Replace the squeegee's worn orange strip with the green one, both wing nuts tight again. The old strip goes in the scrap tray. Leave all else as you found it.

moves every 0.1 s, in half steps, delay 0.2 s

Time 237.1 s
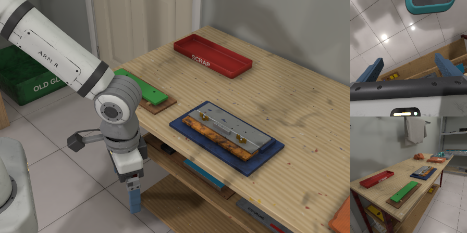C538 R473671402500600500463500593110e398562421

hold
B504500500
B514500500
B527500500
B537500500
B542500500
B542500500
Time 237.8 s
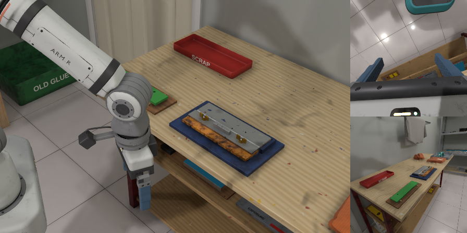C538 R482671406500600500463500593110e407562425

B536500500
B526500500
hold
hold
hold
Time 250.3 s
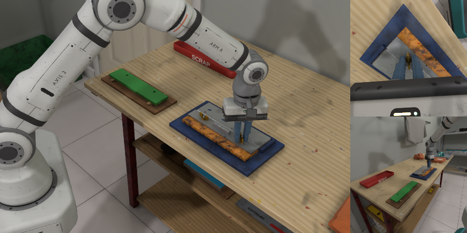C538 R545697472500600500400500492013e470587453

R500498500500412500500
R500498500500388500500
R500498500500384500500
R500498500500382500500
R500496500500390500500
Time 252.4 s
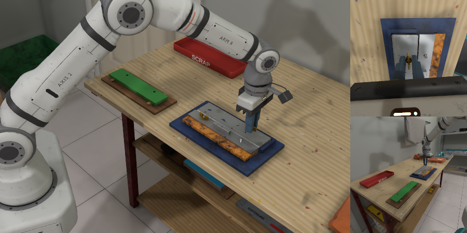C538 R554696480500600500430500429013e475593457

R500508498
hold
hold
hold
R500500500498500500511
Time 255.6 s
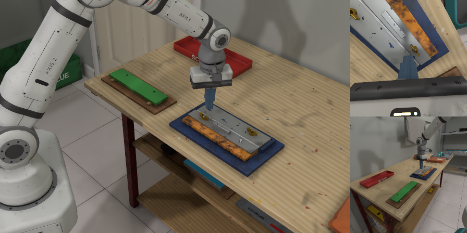C538 R525692501500600500401500484000e457581464

R482518506
R466508509
R456500499
R460498483500502500500
R467498465
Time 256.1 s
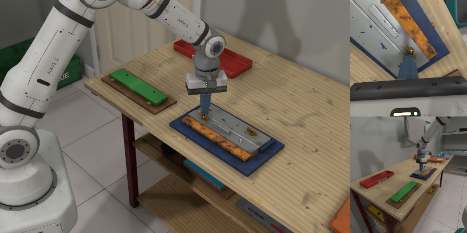C538 R520696502501600500401501483000e456580465

R487498458
R509500456
R527500462
R540498481498502500500
R546498499
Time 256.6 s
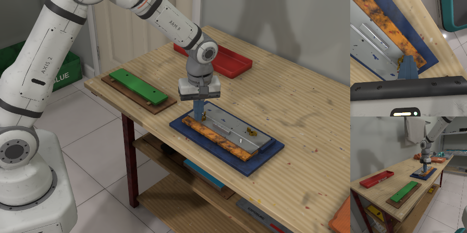C538 R519696493500600500401500484000e454578461

R542500519500502500500
R529500535
R507500544
R491498544500502498500
R471500536
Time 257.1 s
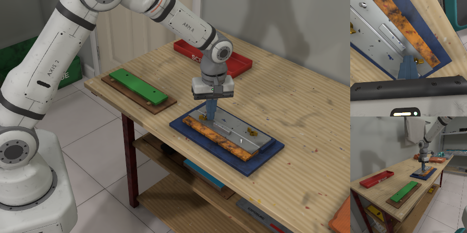C538 R526696498500600500401500485000e459582463

R458500519
R454500497
R458498479
R475498464500502502500
R493498456
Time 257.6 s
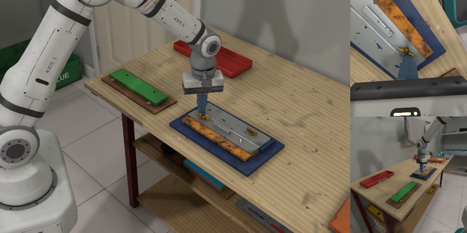C538 R517696501500600500401500486000e454579464

R513500458
R529500464500502500500
R542500483
R544500503
R542500523
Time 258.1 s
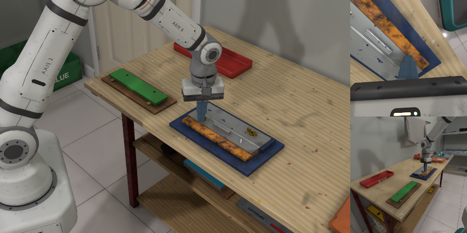C538 R521695492499600501401499488000e456578460

R527500536
R505498544500502498500
R487498544500502498500
R467500531
R458500515
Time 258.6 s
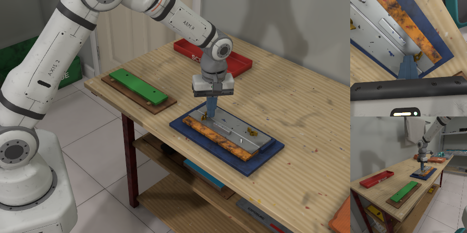C538 R524695501500600500401500489000e459582465

R456498493500502500500
R460498477
R477498460
R497500454
R517500458500502502500
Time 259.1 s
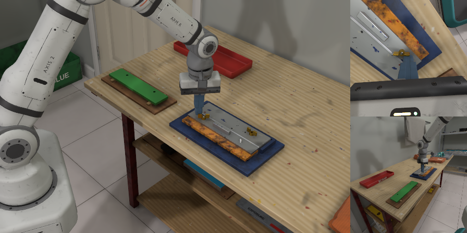C538 R516695499501600500401501489000e453578463

R533500469
R542500489
R544500507
R538500525500502498500
R521500538
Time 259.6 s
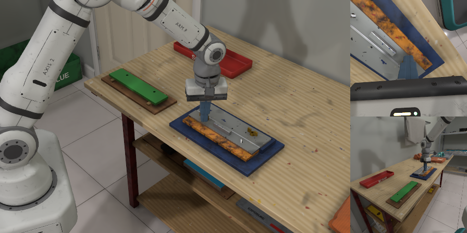C538 R524695493499600500400499490000e458580461

R499498544
R485498544
R465500529500502500500
R456498511
R454498491
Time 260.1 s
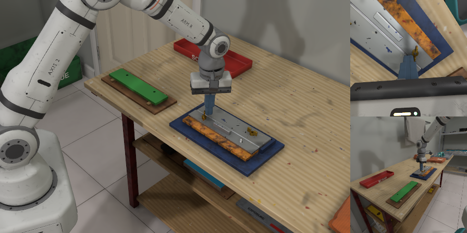C538 R522695502500600500400500492000e458581465

R462498473
R483500458500502500500
R501500454
R519500458
R535498471
